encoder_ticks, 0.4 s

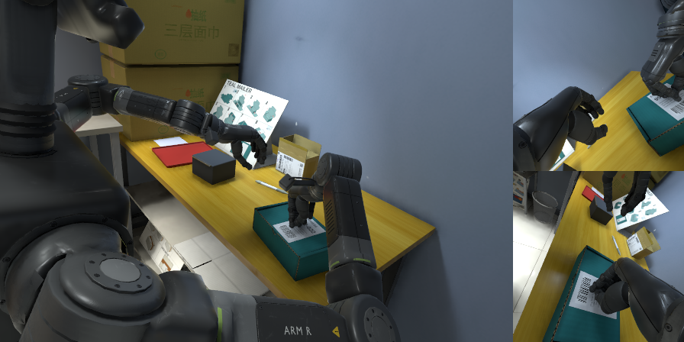R joints 72 21 -50 86 71 -79 -17, 566 -23 91, 0 0 -100, 38 92 0, 0, tips 14 46 117, 24 46 124, 3 47 124, -12 51 121, -27 53 109. L joints 105 56 -93 123 35 -55 70, 565 150 189, 43 -12 -89, -85 25 -45, 19, tips 15 -29 124, 21 -64 125, 4 -64 125, -13 -64 122, -27 -66 110. Torso joints 180. Base. Camera 23 -441 549, 62 66 -43, 76 -64 10
2873,2285,1480,3024,2853,1149,1853,0,14,46,117,24,46,124,3,47,124,-12,51,121,-27,53,109,3241,2688,992,3450,2451,1421,2846,19,15,-29,124,21,-64,125,4,-64,125,-13,-64,122,-27,-66,110,180,0,0,2048

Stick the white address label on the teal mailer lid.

2840,2302,1474,3094,2834,1153,1896,0,10,40,119,26,53,126,3,50,126,-12,50,121,-27,52,109,3259,2698,990,3429,2513,1448,2796,20,14,-29,124,21,-63,126,4,-63,125,-13,-65,122,-27,-66,109,180,0,0,2048
